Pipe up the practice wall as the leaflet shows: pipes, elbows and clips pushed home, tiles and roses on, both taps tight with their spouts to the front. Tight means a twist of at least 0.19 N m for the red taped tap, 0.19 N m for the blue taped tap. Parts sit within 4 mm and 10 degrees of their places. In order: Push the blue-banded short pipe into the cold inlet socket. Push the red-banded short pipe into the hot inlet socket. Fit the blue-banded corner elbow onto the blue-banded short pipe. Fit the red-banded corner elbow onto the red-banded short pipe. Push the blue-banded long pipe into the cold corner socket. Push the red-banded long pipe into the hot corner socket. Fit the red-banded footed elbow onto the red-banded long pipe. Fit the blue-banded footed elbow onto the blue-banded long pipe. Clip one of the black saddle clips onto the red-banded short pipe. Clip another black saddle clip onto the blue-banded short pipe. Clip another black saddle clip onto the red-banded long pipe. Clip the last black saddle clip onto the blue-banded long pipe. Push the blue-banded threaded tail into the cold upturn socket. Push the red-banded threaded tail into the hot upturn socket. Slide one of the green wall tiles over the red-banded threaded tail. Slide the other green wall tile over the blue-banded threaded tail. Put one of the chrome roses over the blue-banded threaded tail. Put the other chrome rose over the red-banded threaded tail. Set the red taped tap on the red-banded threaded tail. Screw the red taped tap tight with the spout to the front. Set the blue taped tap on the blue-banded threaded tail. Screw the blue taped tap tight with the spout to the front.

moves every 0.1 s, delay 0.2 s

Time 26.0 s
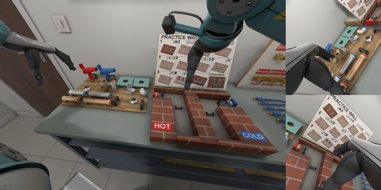C542 R539540318500600500542500591096t515488623i521606624m504606625e589518263 L422543328500600500457500410096t515512623i521394624m504394625e379555285 E525542

hold
R500497499e499493498 L500497500
R499490499e500483493 L499491499e500492500
R499481498501500500500e498473490 L499482498e500484499
R499475498e497468488 L499475498501500500500e499477498
R500472499e496466488 L500471499e498472498
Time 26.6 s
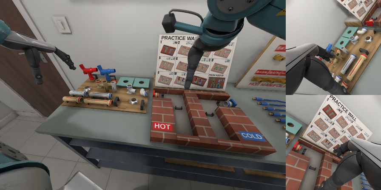C542 R539540319500600500542500591096t515488623i521606624m504606625e589516263 L422543329500600500457500410096t515512623i521394624m504394625e379555286 E525542

R501476500e496471490 L500476500e499475498
R501479501e496475492 L500479501e499478497
R500480501e497476493 L500481501e499479496
R500479501e496474492 L501479500e499477496
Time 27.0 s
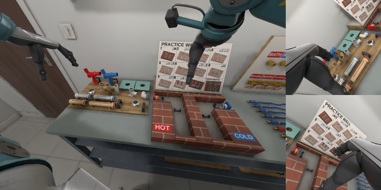C542 R541538323500600501542499591096t515488623i521606624m504606625e589512262 L424541332500600500457500410096t515512623i521394624m504394625e380554289 E525542

R500481501e497474492 L501480500e499478497
R501486501e498478494 L501485501500500500500e500483498
R501493501499500500500e499487496 L501493502e502492500
R501499501e499495499
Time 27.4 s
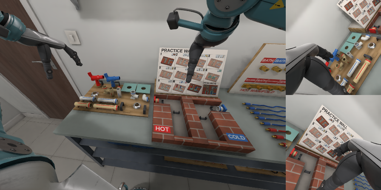C542 R542539327500600501542499591096t515488623i521606624m504606625e589511262 L426542336500600500457500410096t515512623i521394624m504394625e381554292 E525542

L500500501
hold
hold
hold
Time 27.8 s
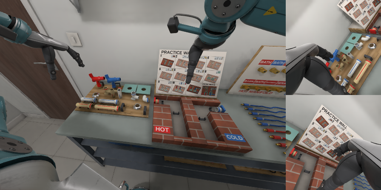C542 R543541328500600500542500591096t515488623i521606624m504606625e589510262 L426544337500600500457500410096t515512623i521394624m504394625e382554292 E525542

Rm500497500
Ri498500500m500480498
Ri496500500m500453483
Ri495500500m502445459
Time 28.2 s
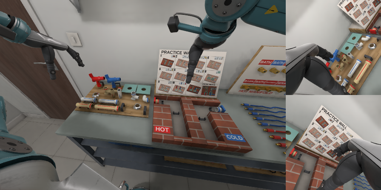C542 R543541328500600500542500591096t515488623i521606624m504604625e590510262 L426544337500600500457500410096t515512623i521394624m504394625e382554292 E525542

Rm502463455
Ri498500500m502486469
hold
Rm500499496
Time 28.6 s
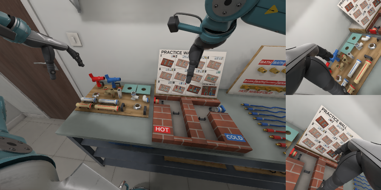C542 R543541328500600500542500591071t515488623i516604624m506545582e590510262 L426544337500600500457500410096t515512623i521394624m504394625e382554292 E525542

hold
R499500500500500501500m500500499
R497501500500500503500
R494503499500501506500e502498498
R491506497499502510500e505498496
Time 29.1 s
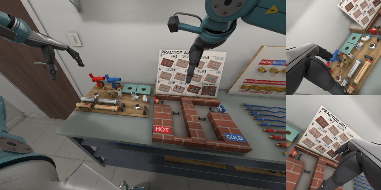C542 R543541328500600500542500591071t515488623i516606624m506543575e590510262 L426544337500600500457500410096t515512623i521394624m504394625e382554292 E525542

R487507495498503515500e506497495
R483508494496505520500e508500495
R480506492495507524500e509498493
R476505490493509528500e510498492
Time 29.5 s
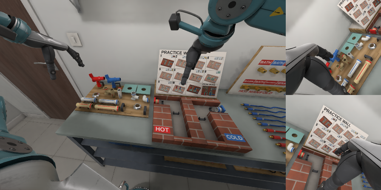C542 R538543326485599499544508589072t515488623i515606624m506543574e591510261 L426544337500600500457500410096t515512623i521394624m504394625e382554292 E525542

R474502489491512532500e513499490
R473497488489516536500e514501490
R474491488485520540500e516500487
R476486489481523543500e516498485
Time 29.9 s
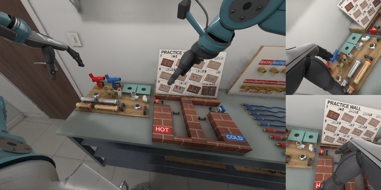C542 R527545322447585494547535581072t515488623i515606624m506543574e596509258 L426544337500600500457500410096t515512623i521394624m504394625e382554292 E525542

R480478493478526545500e516499485
R486472498473530548500e517501484
R495468504469533550500e517501483
R507466511466535552500e517502482
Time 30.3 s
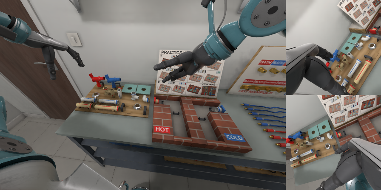C542 R515537318407538503534579551072t515488623i515606624m506543574e602509252 L426544337500600500457500410096t515512623i521394624m504394625e382555292 E525542

R520467518463537553500e517502481
R533473523460537554500e517503480
R545481527459538555500e516503480
R557492528458539556500e515503479 L500501500499500500500
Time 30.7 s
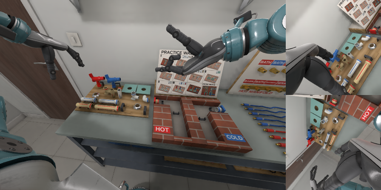C542 R517521324416479550475597500072t515488623i515606624m506543574e609509244 L426544337500600500457500410096t515512623i521394624m504394625e382554292 E525542

R565504525458539557500
R571516518460539557500
R573528510462540556500 L500499500
R572539501464541554500
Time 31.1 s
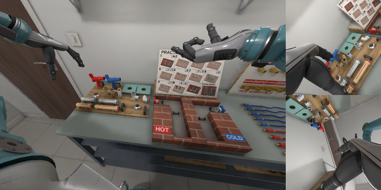C542 R543517338482482597409539490072t515488623i515606624m506543574e615510235 L426544337500600499457499410096t515512623i521394624m504394625e382554292 E525542

R568546492467541552500e510504480
R562551482470541548500e509505481
R553553473473540544500e508505482
R544552467475539540500e507504483
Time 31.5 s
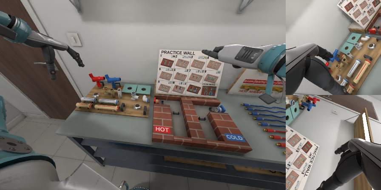C542 R576535338531542585416470546072t515488623i515606624m506543574e620513227 L426544337500600499457499410096t515512623i521394624m504394625e382554292 E525542

R536548463477537535500e506504484
R527544461479534530500e504503487
R520539462481531525500e504503488
R514533464483527520500e503502490
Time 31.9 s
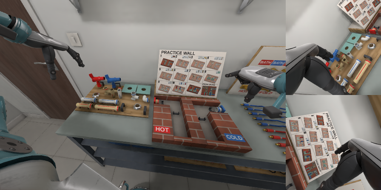C542 R595559323528587541480463591072t515488623i515606624m506543574e624515219 L426544337500600500457500410096t515512623i521394624m504394625e382554292 E525542

R510526468486523516500
R507520473488519512500
R503515479491514509500
R502509486494509505500
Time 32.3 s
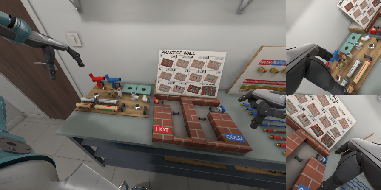C542 R602574306508599510528488595072t515488623i515606624m506543574e625517214 L426544337500600499457499410096t515512623i521394624m504394625e382554292 E525542

R501504493497504502500
hold
hold
hold
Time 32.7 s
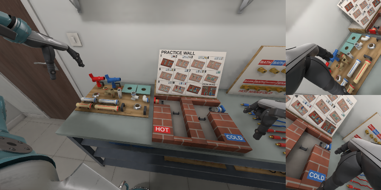C542 R602578299500600501542499591072t515488623i515606624m506543574e626518212 L426544337500600499457499410096t515512623i521394624m504394625e382554292 E525542

R495504503500485500500t500505501i500496501
R490508505500469500500t500510502i500490502e502506495
R489510506500461500500t500512501i500488501
R488510507500460500500t500512500i500487500
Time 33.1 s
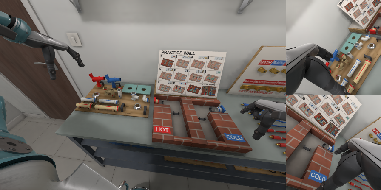C542 R601580300500600500528500596067t515491624i515602625m506543574e626519212 L426544337500600499457499410096t515512623i521394624m504394625e382554292 E525542

R488511507500460500500t500510500i500489500
R488511506500459500500t500511500i500488500
R488511507500459500500t500512500i500488500
R488511507500459500500t500511500i500488500
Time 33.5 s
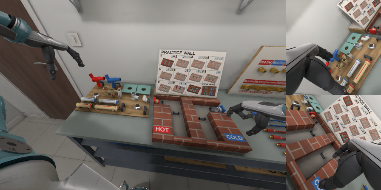C542 R596584303500600499471501596044t515506625i516586625m506543574e627523213 L426544337500600499457499410096t515512623i521394624m504394625e382554292 E525542

R487511506501459500500t500509500i500495500
R487511506501459501500t500503500e493515531
R488511506500459500500t500505499i500491499m500500499e488511538
R487510507500458500500t500500499i500497500m500501500e484512541
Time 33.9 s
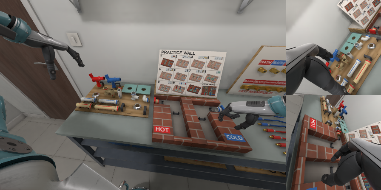C542 R590589305501600500422500562025t515518625i516574626m506543574e627530222 L426544337500600499457499410096t515512623i521394624m504394625e382554292 E525542

R487511506500459500500t500503500i500497500m500500501e481513542
R488512506500459500500t500501500i500502500m500500501e477511541
R488511507500459499500e472510542
R487510507501460499500e469508541
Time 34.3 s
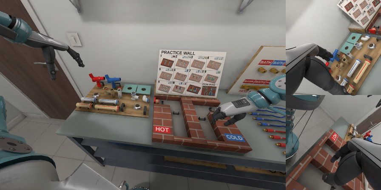C542 R585593308500600500400500507021t515521624i516570625m506544574e620535239 L426544337500600499457499410096t515512623i521394624m504394625e382554292 E525542

R488510506500463499500e468506535
R491509504500469499500
R495505503500481500500
R498501501
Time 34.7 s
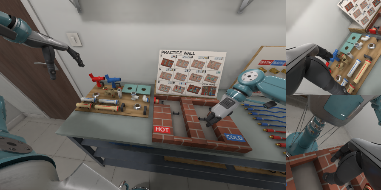C542 R580598311500600500412500452021t515522624i516571625m506544575e608539256 L426544337500600500457499410096t515512623i521394624m504394625e382554292 E525542

hold
hold
hold
B501504506
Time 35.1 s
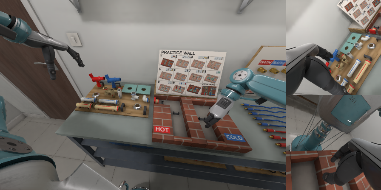C542 R579598311500600500418500443021t516522624i516571625m506544575e603540260 L426544337500600500457499410096t515512623i521394624m504394625e382554292 E525542

B504510516
B507517526
B509523536
B510529546
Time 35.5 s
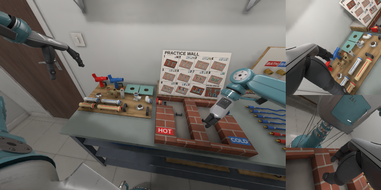C542 R579598311500600501418500443021t516522624i516571625m506544575e604540258 L426544337500600500457500410096t515512623i521394624m504394625e383554293 E525542

B512535555
B514540562
B515543567
B515546572
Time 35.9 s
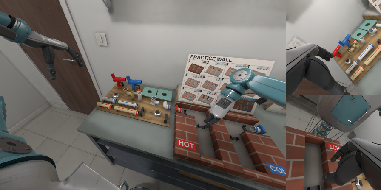C542 R579598311500600500418500443021t516522624i516571625m506544575e606540256 L426544337500600500457500410096t515512623i521394624m504394625e386554294 E525542

B515548575
B516549576
B516548576
B515547574
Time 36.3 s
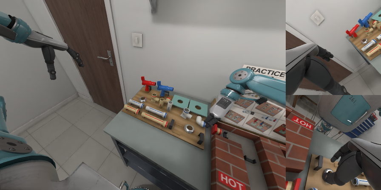C542 R579598311500600500418500443021t515522624i516571625m506544575e607540254 L426544337500600500457500410096t515512623i521394624m504394625e387554293 E525542

B515545571
B514542566
B513538559
B511533552
